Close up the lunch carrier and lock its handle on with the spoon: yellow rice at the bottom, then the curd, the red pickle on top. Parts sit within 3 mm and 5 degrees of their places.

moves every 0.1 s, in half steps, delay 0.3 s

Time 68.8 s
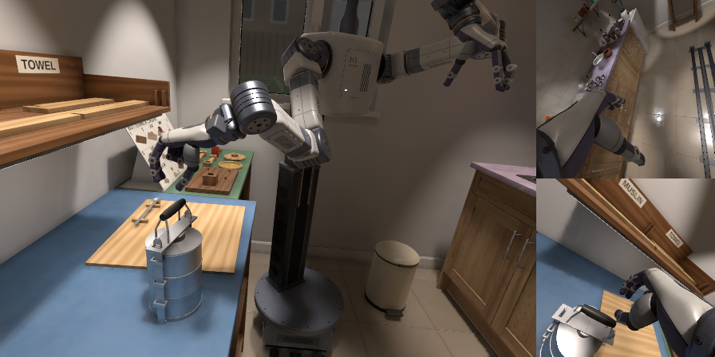C520 R455552388472596508407470521029t515525624i524569625m507569625r490541566l478539559e533545444 L625494435500600500444500583096t515512623i521394624m504394625r487393622l472396602e676458508

R452538595499494494500
R453550593499494494500
R454558588499494494500
R456562586499494494500
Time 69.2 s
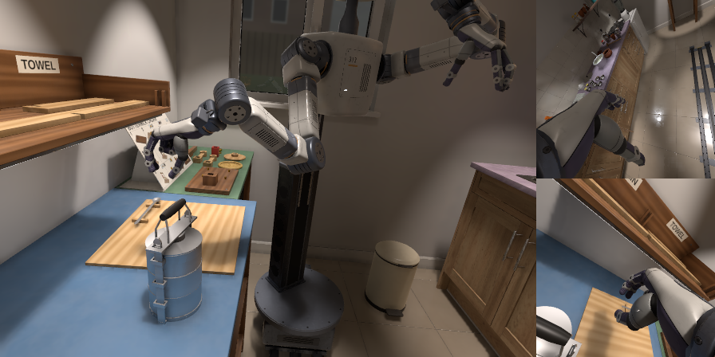C520 R444554408476597506405475518029t515525624i524569625m507569625r490541566l478539559e532553453 L625493435500600500444500583096t515512623i521394624m504394625r487393622l472396602e676458508

R456564588499494494500
R456564586499494494500e483530564
R456564586498494493500e478526565
R455564586498496493500e479524563
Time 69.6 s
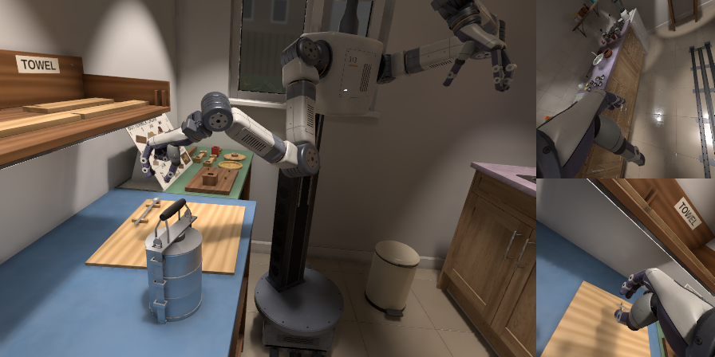C520 R435565426480598505403480514029t515525624i524569625m507569625r490541566l478539559e530559464 L625493435500600500444500583096t515512623i521394624m504394625r487393622l472396602e676458508

R455564586498494491500
R456564586500494492500
R456564588499494494500
R457564584499494494500
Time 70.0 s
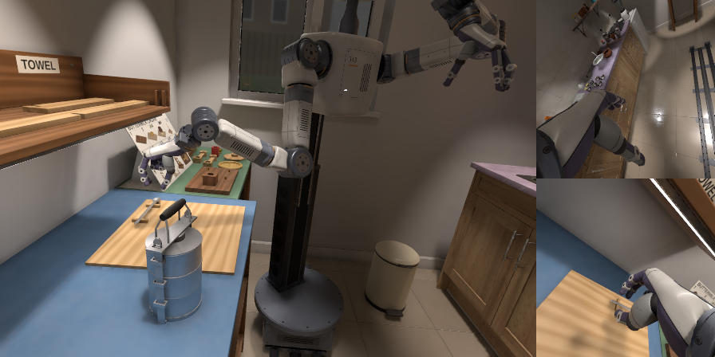C520 R427578443485599503402484511029t515525624i524569625m507569625r490541566l478539559e526565477 L625493435500600500444500583096t515512623i521394624m504394625r487393622l472396602e676458508

R456564586498494493500
R455564586498494493500
R457562584498494493500
R460558579499494494500
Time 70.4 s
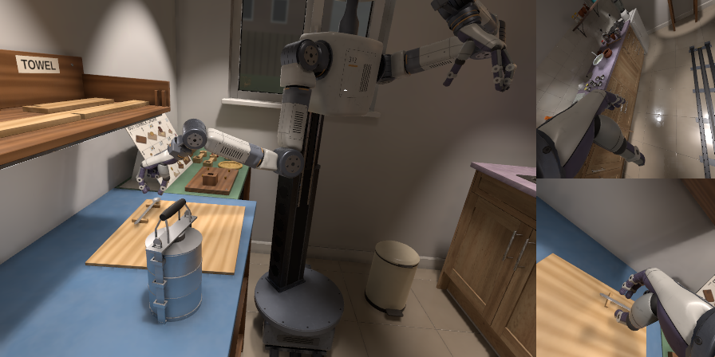C520 R418591460490599502401490506029t515525624i524569625m507569625r490541566l478539559e521568488 L625493435500600500444500583096t515512623i521394624m504394625r487393622l472396602e676458508

R467548566499496494500
R476536550
R485522527499498498500
R495510513
